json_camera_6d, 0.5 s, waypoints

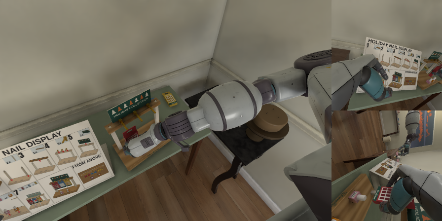R -136 134 633, -47 5 88, -76 48 -43, 32, tips 22 21 153, 21 94 155, 9 55 79. L -500 345 426, 66 12 74, 50 66 -56, 15, tips 22 -33 153, 23 -84 155, 9 -54 93. Base. Camera 1511, 0 -65 -76
{"right": {"position": [-0.136, 0.134, 0.633], "rotation": [0.445, 0.876, 0.189, -0.763, 0.481, -0.432], "gripper": 0.032, "thumb": [0.022, 0.021, 0.153], "index": [0.021, 0.094, 0.155], "middle": [0.009, 0.055, 0.079]}, "left": {"position": [-0.500, 0.345, 0.426], "rotation": [0.559, -0.740, -0.374, 0.503, 0.661, -0.556], "gripper": 0.015, "thumb": [0.022, -0.033, 0.153], "index": [0.023, -0.084, 0.155], "middle": [0.009, -0.054, 0.093]}, "base": [0.000, 0.000, 0.000]}

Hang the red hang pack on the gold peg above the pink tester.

{"right": {"position": [-0.147, 0.127, 0.642], "rotation": [0.444, 0.876, 0.190, -0.774, 0.482, -0.411], "gripper": 0.017, "thumb": [0.023, 0.033, 0.152], "index": [0.023, 0.081, 0.153], "middle": [0.009, 0.055, 0.079]}, "left": {"position": [-0.501, 0.345, 0.426], "rotation": [0.559, -0.740, -0.374, 0.503, 0.661, -0.556], "gripper": 0.015, "thumb": [0.021, -0.033, 0.153], "index": [0.023, -0.083, 0.154], "middle": [0.008, -0.054, 0.093]}, "base": [0.000, 0.000, 0.000]}
